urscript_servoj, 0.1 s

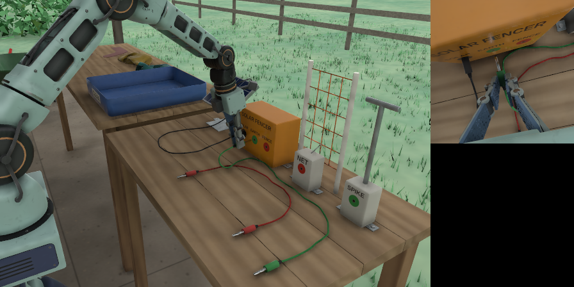R joints -20 44 -6 80 0 42 16, 662 162 935, 25 0 -97, 1 -100 0, 14. Torso joints 361. Base. Camera 90 -678 1415, 45 78 -44, 86 -50 0
servoj([-0.3446, 0.7663, -0.0983, 1.3967, -0.0037, 0.7335, 0.2781])
rq_move(230)
set_torso([0.361])
set_base([0.000, 0.000, 0.0000])

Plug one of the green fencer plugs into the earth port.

servoj([-0.3412, 0.7717, -0.0949, 1.3823, -0.0012, 0.7512, 0.2747])
rq_move(255)
set_base([0.000, 0.000, -0.0001])
